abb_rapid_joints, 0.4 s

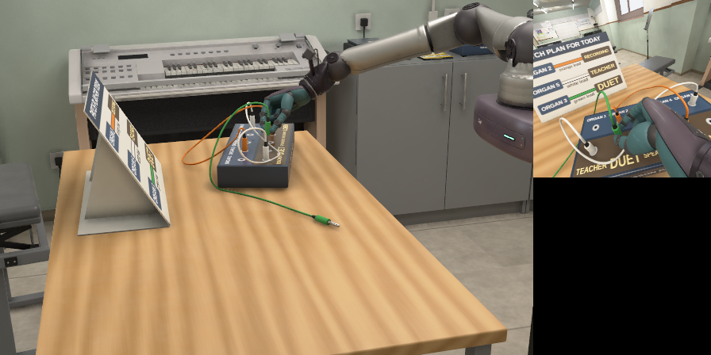R joints 98 90 72 75 -36 29 1, 508 -437 118, 47 55 -69, 74 -67 -3, 0, tips 15 37 125, 17 59 126, 6 45 62, -10 43 56, -22 42 51. Torso joints 761. Base. Camera 872 1288 615, -19 -92 -34, -98 21 -3
MoveAbsJ [97.6,89.6,71.7,74.8,-35.7,29.0,0.9], vmax, fine, tool0;
g_MoveTo 0.3;
Set_thumb [14.5,36.8,124.6];
Set_index [17.3,59.4,126.2];
Set_middle [6.3,44.8,62.2];
Set_ring [-10.0,42.8,55.6];
Set_little [-21.8,41.6,50.9];
Set_torso [761.3];
Set_base [0.0,0.0,0.0];

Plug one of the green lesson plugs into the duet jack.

MoveAbsJ [96.2,87.9,69.7,73.9,-35.3,30.0,3.6], vmax, fine, tool0;
g_MoveTo 0.6;
Set_thumb [18.0,55.9,117.5];
Set_index [19.2,40.5,119.0];
Set_middle [6.3,44.3,62.6];
Set_ring [-9.9,42.5,55.7];
Set_little [-21.1,40.8,51.2];
Set_base [0.1,-0.1,0.0];
